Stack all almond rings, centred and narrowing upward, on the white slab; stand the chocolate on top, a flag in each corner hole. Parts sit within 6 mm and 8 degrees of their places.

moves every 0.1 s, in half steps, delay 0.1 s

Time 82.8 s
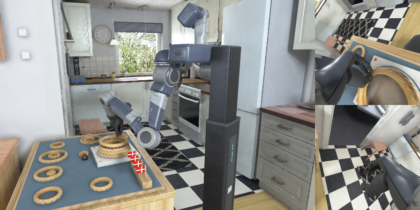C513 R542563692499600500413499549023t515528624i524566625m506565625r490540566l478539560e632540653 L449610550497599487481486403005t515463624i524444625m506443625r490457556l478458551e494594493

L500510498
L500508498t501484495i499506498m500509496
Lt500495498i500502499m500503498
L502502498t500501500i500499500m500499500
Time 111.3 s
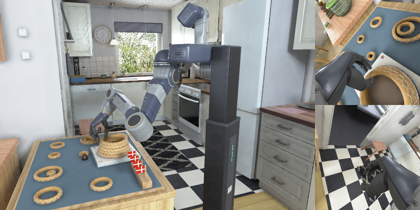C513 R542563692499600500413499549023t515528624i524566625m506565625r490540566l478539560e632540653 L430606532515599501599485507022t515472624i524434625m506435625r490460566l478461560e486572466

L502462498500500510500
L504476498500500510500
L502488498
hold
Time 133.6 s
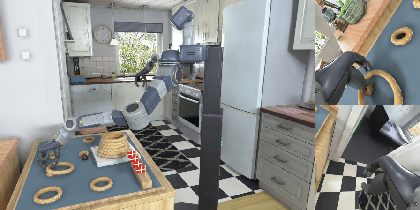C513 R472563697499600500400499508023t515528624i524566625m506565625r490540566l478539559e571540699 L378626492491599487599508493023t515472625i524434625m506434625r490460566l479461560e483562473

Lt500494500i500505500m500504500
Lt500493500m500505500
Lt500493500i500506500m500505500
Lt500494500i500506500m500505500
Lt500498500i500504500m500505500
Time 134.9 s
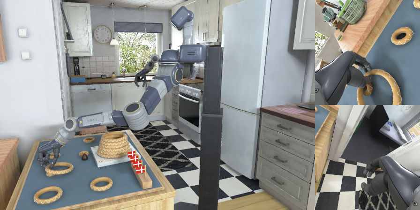C513 R472563697499600500400499508023t515528624i524566625m506565625r490540566l478539559e571540699 L378626492491599487599509493008t515464624i524441626m506441625r490460562l479460556e483562473

L502480500
L502476500r500499497l500500498e498486492
L502474498e496484492
L502472498e498486494
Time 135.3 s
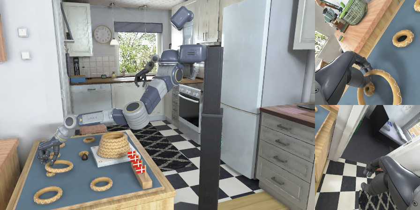C513 R472563697499600500400499508023t515528624i524566625m506565625r490540566l478539560e571540699 L378623492491599487599509493008t515464624i524442625m507441625r491460559l479460554e483561472

L502472500r499499498l500499498e498488496
L502474500e498490496
L502480500e498492496
L502488500r500498499l500499499e496494498
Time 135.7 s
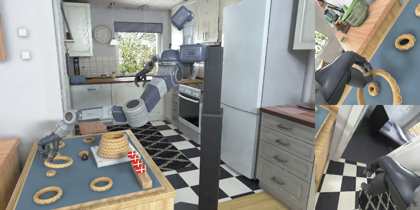C513 R472563697499600500400499508023t515528624i524566625m506565625r490540566l478539559e571540699 L378617492491599487599509493008t515464624i524442625m507441625r490458556l478459551e483558471

L502494500
L502496500
hold
hold
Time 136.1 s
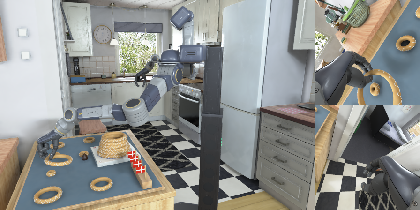C513 R472563697499600500400499508023t515528624i524566625m506565625r490540566l478539560e571540699 L378616492491599487599509493008t515464624i524442625m507441625r490457555l478458551e483557470

L508492504
L518484513
L531470521502498498500
L545458532506496496500
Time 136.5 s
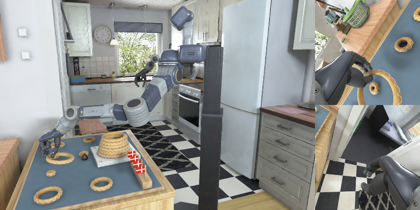C513 R472563697499600500400499508023t515528624i524566625m506565625r490540566l478539560e571540699 L381613494491599487599508494008t515464624i524442625m507441625r490457555l478458551e484557470

L556446540508496494500
L562442544508496492500e521482481
L564442547508496492500e517480483
L566444549510496492500e515486487
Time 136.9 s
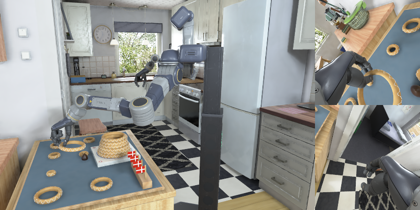C513 R472563697499600500400499508023t515528624i524566625m506565625r490540566l478539559e571540699 L393602503495600493600505497008t515464624i524442625m507441625r490457555l478458551e489555466

L566444549510494492500e512488488
L568450551508494494500e508488492
L572464553504496496500e508494494
L576478557502496496500e504502498
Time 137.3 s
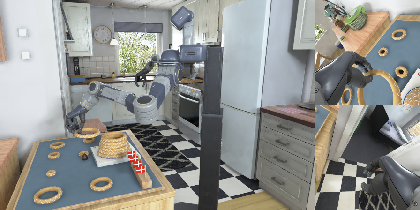C513 R472563697499600500400499508023t515528624i524566625m506565625r490540566l478539559e570540699 L406591513498600499600502501008t515464624i524442625m507441625r490457555l478458551e493553463

L578496559500494498500e502512504
L578510557500494498500e500518508
L570518553500494498500e498522508
L560518544e494520512
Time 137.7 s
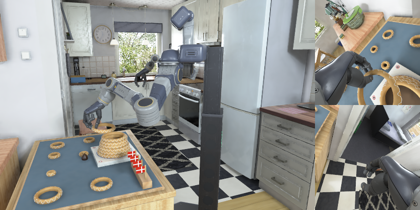C513 R472563697499600500400499508023t515528624i524566625m506565625r490540566l478539559e570540699 L423590525499600499600501505008t515464624i524442625m507441625r490457555l478458551e495555463

L543514532500498498500e494516510
L525510517e496510506
L512504506e498504502
Le498502500
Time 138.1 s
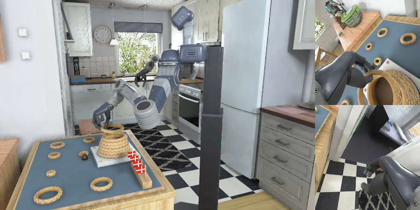C513 R472563697499600500400499508023t515528624i524566625m506565625r490540566l478539559e570540699 L433593533500600499600500508008t515464624i524442625m507441625r490457555l478458551e494559465

hold
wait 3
L502500498
L502502498
hold
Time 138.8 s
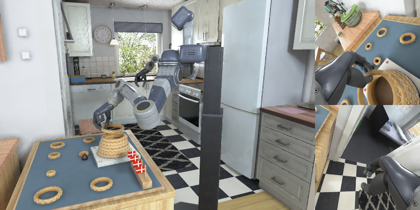C513 R472563697499600500400499508023t515528624i524566625m506565625r490540566l478539559e570540699 L433594533500600499600500507008t515464624i524442625m507441625r490457555l478458551e494559466

hold
hold
L504508500
L504520500t504477491
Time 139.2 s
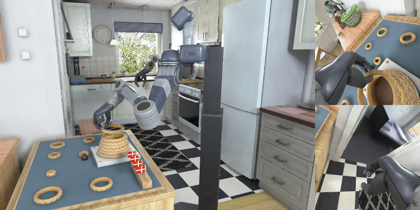C513 R472563697499600500400499508023t515528624i524566625m506565625r490540566l478539559e570540699 L433594533500600499600500507008t515464624i524442625m507441625r490457555l478458551e494559466

L504528500
L504530500
L502524500
L502516500t502483494i498509497m499508497e506504498
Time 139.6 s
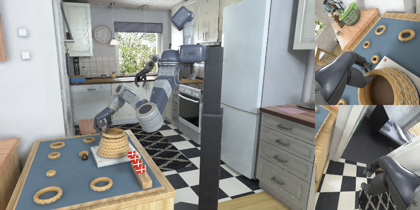C513 R472563697499600500400499508023t515528624i524566625m506565625r490540566l478539560e570540699 L433600533500600499600500507008t516464624i524442625m507441625r490457555l478458551e496562466

L502508498t501494498i499503499m500503499e502498498
Lt500501500i500499500m500499500e500498500
Lt500502500i500498500m500498500
Lt500503500i500497500m500497500
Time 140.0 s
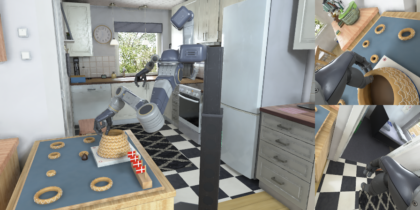C513 R472563697499600500400499508023t515528624i524566625m506565625r490540566l478539559e570540699 L433602533500600499600500507011t516466625i524440625m507440625r490457555l478458551e497562466

Lt500504500i500496500m500496500
Lt500505500i500495500m500495500r500502504l500502504
Lm500497500r500501503l500501503
Lr500502506l501502505
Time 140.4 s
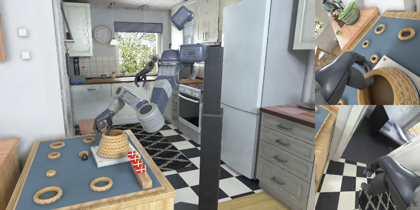C513 R472563697499600500400499508023t515528624i524566625m506565625r490540566l478539559e571540699 L433602533500600499600500507021t515471625i524435625m507435625r490458557l478459553e497562466

Lr500501503l501501502
Ll500500502
Lr500500502l500500502
hold
Lr500500502
Lr500500502l500500502
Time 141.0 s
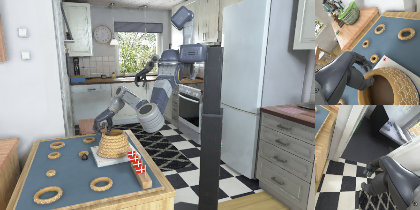C513 R472563697499600500400499508023t515528624i524566625m506565625r490540566l478539559e571540699 L433602533500600499600500507023t515472625i524434625m507435625r490459563l478460557e497562466

L502498500r500500502
L502486500502498502500r500500502
L502472502l501500501
L501462522502496500500r500501501
L500458550502494500500e423496533
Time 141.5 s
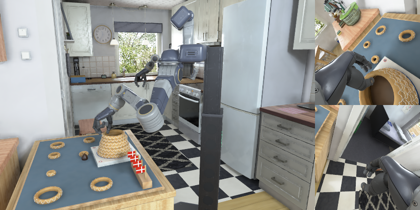C513 R472563697499600500400499508023t515528624i524566625m506565625r490540566l478539559e571540699 L433600533500600500600500508023t515472625i524434625m507435625r490459565l478460559e496562466

L497474578500490500500l500501500e396500560
L496496596500488500500e393510586
L496524598500488500500e414522593
L498548592500488500500e438528592
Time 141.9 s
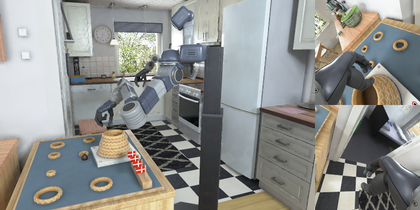C513 R472563697499600500400499508023t515528624i524566625m506565625r490540566l478539559e570540699 L433594549500600501599500515023t515472625i524434625m507435625r490460566l479461560e477563479

L499560586500488500500e455530588
L499562584500488502500e467528589
L499562584500490502500e475526587
L499562582500490500500e481524585
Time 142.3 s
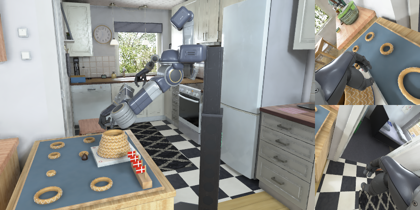C513 R472563697499600500400499508023t515528624i524566625m506565625r490540566l478539560e571540699 L432604567500600500597500524023t515472625i524434625m507435625r490460566l478461559e466569499

L497560576502490500500e489520580
L497552566502492500500e493514570
L500538546502494500500e496508552
L501522526
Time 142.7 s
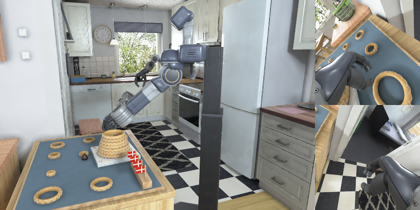C513 R472563697499600500400499508023t515528624i524566625m506565625r490540566l478539559e571540699 L431619587500600500595500532023t515472625i524434625m507435625r490460566l478461559e463573517

L502510510502498502500
hold
L502498498500500500500
L500498498
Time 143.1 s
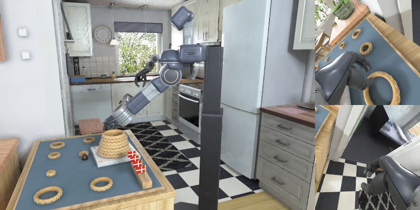C513 R472563697499600500400499508023t515528624i524566625m506565625r490540566l478539559e571540699 L431623591499600500594501534023t515472625i524434625m507435625r490460566l478461559e463574521

hold
hold
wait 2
L502498496
hold
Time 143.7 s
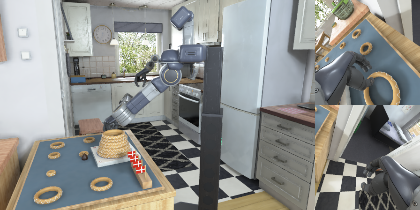C513 R472563697499600500400499508023t515528624i524566625m506565625r490540566l478539559e571540699 L431623591499600500594500534023t515472625i524434625m507435625r490460566l478461559e463574521

hold
hold
L500508498
L498516500500502498500
L500520500
